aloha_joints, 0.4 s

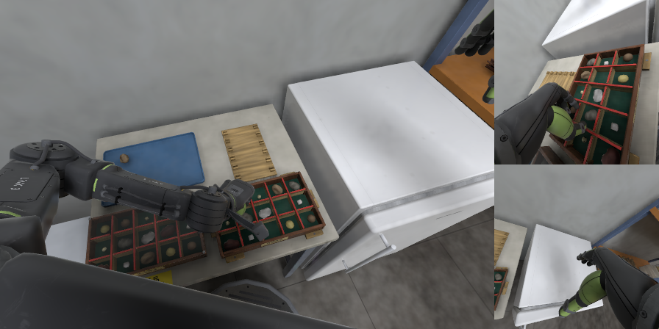R joints 95 58 -59 112 -105 98 -131, 471 -260 442, 0 0 -100, 100 0 0, 96, tips 15 -12 123, 21 106 124, 4 106 125, -13 107 122, -28 104 102. L joints 52 40 -99 128 10 -77 84, 340 77 58, 0 0 -100, -96 27 0, 17, tips 15 -25 124, 15 -69 125, 6 -44 74, -10 -40 66, -22 -39 59. Torso joints 462. Base. Head 12 56. Camera 93 13 659, 54 11 -83, 20 -98 0
[0.914, 0.706, -1.722, 2.231, 0.172, -1.338, 1.459, 0.17, 0.015, -0.025, 0.124, 0.015, -0.069, 0.125, 0.006, -0.044, 0.074, -0.010, -0.040, 0.066, -0.022, -0.039, 0.059, 1.652, 1.013, -1.037, 1.956, -1.824, 1.713, -2.294, 1.00, 0.015, -0.012, 0.123, 0.021, 0.106, 0.124, 0.004, 0.106, 0.125, -0.013, 0.107, 0.122, -0.028, 0.104, 0.102, 0.462, 0.000, 0.000, 0.000, 0.204, 0.980]

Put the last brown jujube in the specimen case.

[0.878, 0.917, -1.680, 2.292, 0.152, -1.363, 1.605, 0.39, 0.015, -0.011, 0.124, 0.014, -0.083, 0.125, 0.006, -0.044, 0.073, -0.010, -0.040, 0.066, -0.021, -0.039, 0.059, 1.652, 1.013, -1.037, 1.956, -1.824, 1.713, -2.294, 1.00, 0.015, -0.012, 0.123, 0.021, 0.106, 0.124, 0.004, 0.106, 0.125, -0.013, 0.107, 0.122, -0.028, 0.104, 0.102, 0.462, 0.000, 0.000, 0.000, 0.204, 0.980]
